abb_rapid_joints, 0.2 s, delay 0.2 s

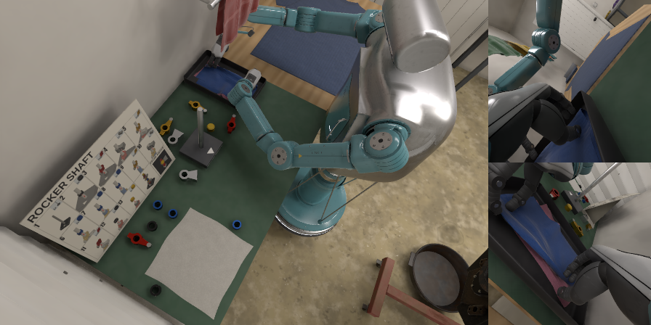R joints 66 28 -47 57 78 -68 -65, 635 -221 34, 19 -9 -98, 29 96 -4, 20, tips 15 29 125, 21 65 126, 4 64 125. L joints 55 0 -57 64 91 -55 -75, 469 -159 26, 8 -46 -88, 26 87 -43, 24, tips 14 -28 123, 21 -68 125, 4 -68 126. Torso joints 305. Base. Camera 435 699 1012, -1 -44 -90, -97 -20 11
T_ROB_R: MoveAbsJ [65.5,28.2,-46.9,57.2,77.5,-67.6,-64.9], vmax, fine, tool0;
T_ROB_R: g_MoveTo 20.5;
T_ROB_R: Set_thumb [15.0,29.0,124.5];
T_ROB_R: Set_index [20.9,64.9,125.6];
T_ROB_R: Set_middle [4.3,64.1,125.0];
T_ROB_L: MoveAbsJ [54.6,0.1,-56.7,64.3,91.0,-54.7,-75.5], vmax, fine, tool0;
T_ROB_L: g_MoveTo 24.5;
T_ROB_L: Set_thumb [14.4,-28.2,122.9];
T_ROB_L: Set_index [20.8,-67.6,125.4];
T_ROB_L: Set_middle [3.7,-67.8,125.8];
Set_torso [304.8];
Set_base [0.0,0.0,0.0];

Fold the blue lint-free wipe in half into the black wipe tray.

T_ROB_R: MoveAbsJ [65.4,28.6,-46.6,57.9,77.8,-67.5,-64.8], vmax, fine, tool0;
T_ROB_R: g_MoveTo 20.2;
T_ROB_R: Set_thumb [14.9,28.9,124.6];
T_ROB_R: Set_index [20.9,63.8,125.1];
T_ROB_R: Set_middle [4.1,65.1,125.5];
T_ROB_L: MoveAbsJ [54.8,0.0,-56.8,63.9,90.8,-54.9,-75.4], vmax, fine, tool0;
T_ROB_L: g_MoveTo 37.5;
T_ROB_L: Set_thumb [16.3,-15.3,126.1];
T_ROB_L: Set_index [20.8,-67.8,125.4];
T_ROB_L: Set_middle [4.0,-67.8,126.2];
